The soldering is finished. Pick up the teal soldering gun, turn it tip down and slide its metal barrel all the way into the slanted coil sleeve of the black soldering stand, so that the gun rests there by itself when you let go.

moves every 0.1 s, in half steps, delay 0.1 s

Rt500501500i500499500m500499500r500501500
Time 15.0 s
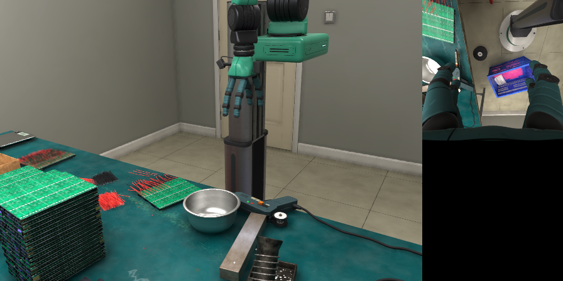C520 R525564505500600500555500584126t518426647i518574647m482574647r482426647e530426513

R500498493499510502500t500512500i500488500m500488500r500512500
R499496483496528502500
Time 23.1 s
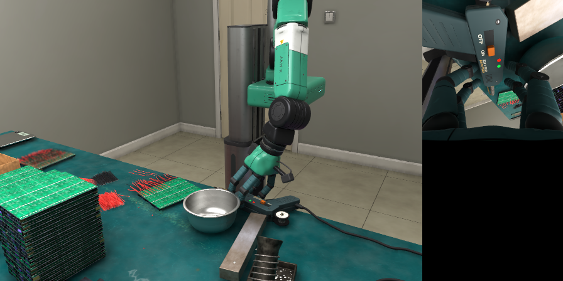C520 R522612455461591511429477434045t518469648i518530647m482527648r482473648e553491488

Rm500492499r500508499
Rt500507498i500492498m500490497r500509497
Rt500517495i500479493m500477491r500523491
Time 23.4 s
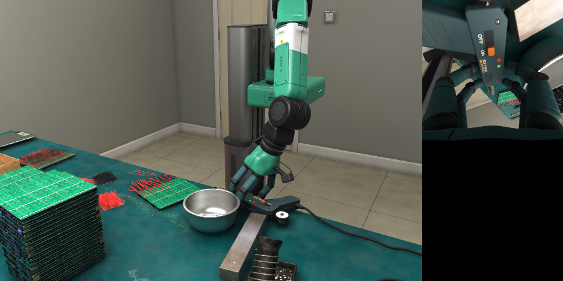C520 R522612455461591511429477434044t518470647i518529647m482526648r482474648e553491488

Rt500525492i500467487m500465484r500535484
Rt500526491i500468486m500461481r500537482
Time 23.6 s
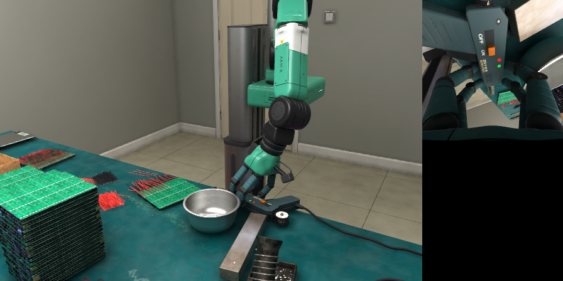C520 R522612455461591511429477434036t518472646i518524646m482525647r482476647e553491488

Rm500463482
Rm500466484r500535483
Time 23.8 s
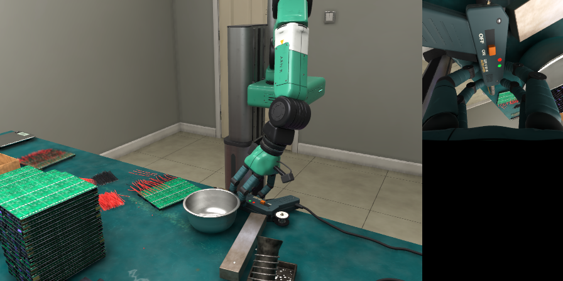C520 R522612455461591511429477434034t518473646i518524646m482522646r482477646e553490488

Ri500468485
R500502500
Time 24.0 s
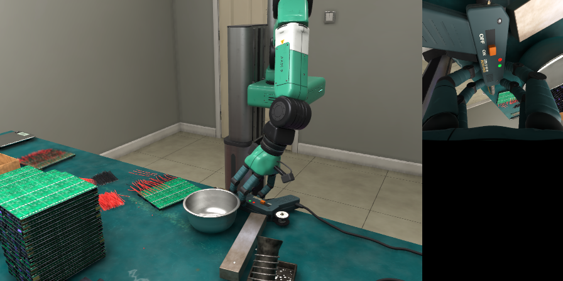C520 R522612455460591511429477434034t518474646i518524646m482522646r482478646e554491488

hold
R503498499
R504486498
R507466497
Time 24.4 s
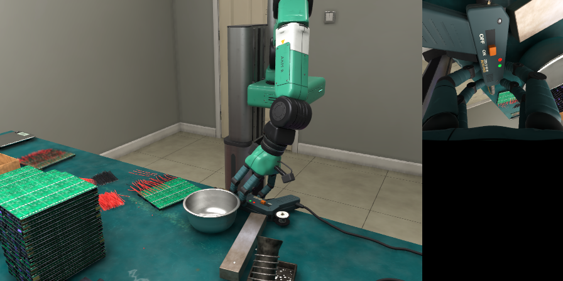C520 R523611454460591511429477434034t518474646i518524646m482522646r482478646e554490488

R511446495
R511432491
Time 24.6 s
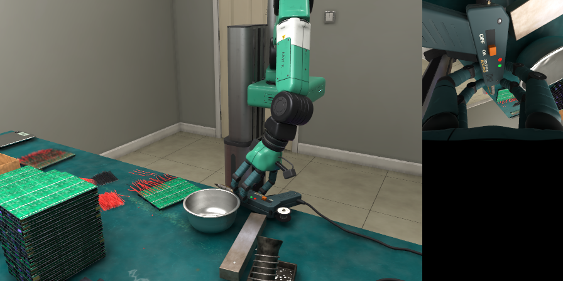C520 R524605454460591511429477434034t518474646i518524646m482522646r482478646e555486490

R509434489
R505442489
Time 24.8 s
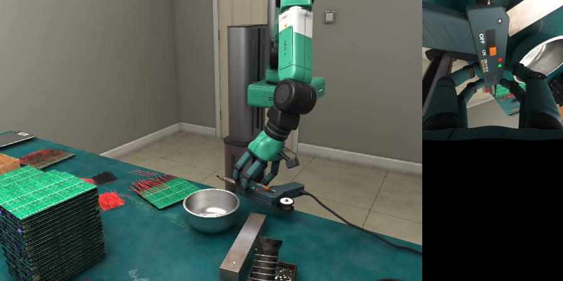C520 R525598453461591511429477434034t518474646i518524646m482522646r482478646e556482492

R502466494
hold
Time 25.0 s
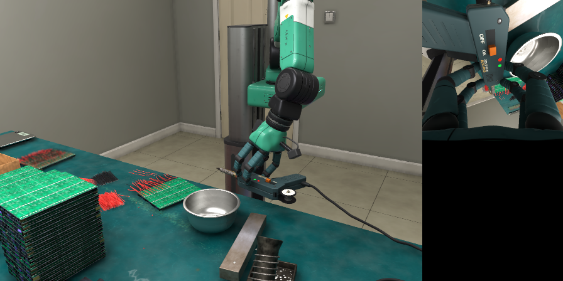C520 R525594452461591511429477434034t518474646i518524646m482522646r482478646e556479494

hold
hold
R500498500499500497500m500467485
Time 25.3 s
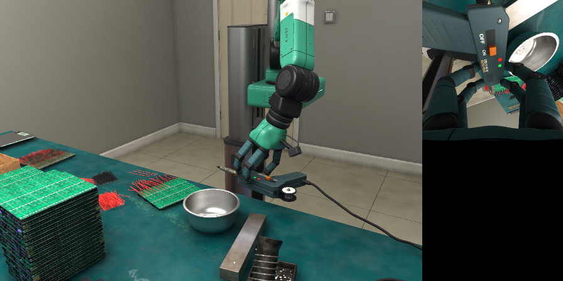C520 R525594452461591511429477434034t518474646i518524646m482522646r482478646e556479494

R503486492497498493500
R505466477494496484500
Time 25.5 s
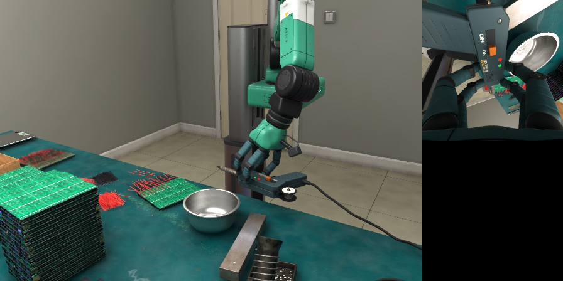C520 R525594452462592511429478434034t518474646i518524646m482522646r482478646e556479494

R508448462486492474500
R511438447478488464500
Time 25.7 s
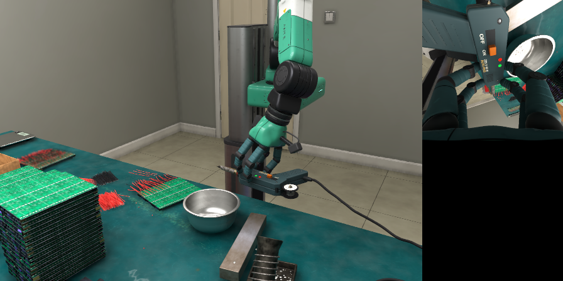C520 R526590449467594507429481433034t518474646i518524646m482522646r482478646e554475497

R507434438472484460500
R502434432467484459500
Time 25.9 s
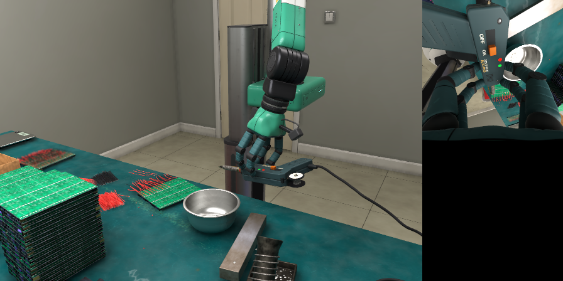C520 R527583443480598498430484431034t518474646i518524646m482522646r482478646e551472501

R494436433463484461500
R487442436459484464500
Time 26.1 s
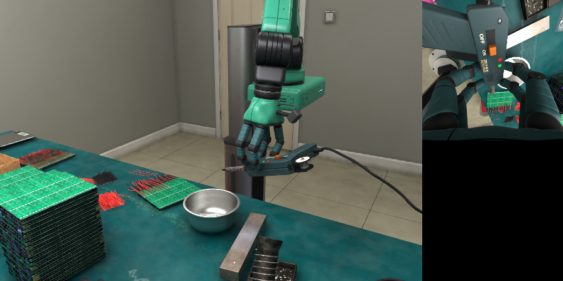C520 R528577435495599485432485429034t518474646i518524646m482522646r482478646e547469504

R481452442457484464500
R479462448457486464500
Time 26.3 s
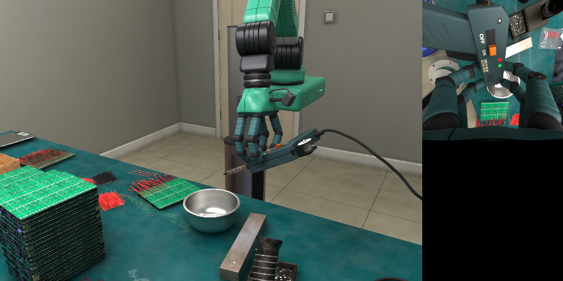C520 R527572430505597474433484427034t518474646i518524646m482522646r482478646e544469505

R484476451458486462500
R494488455458486462500
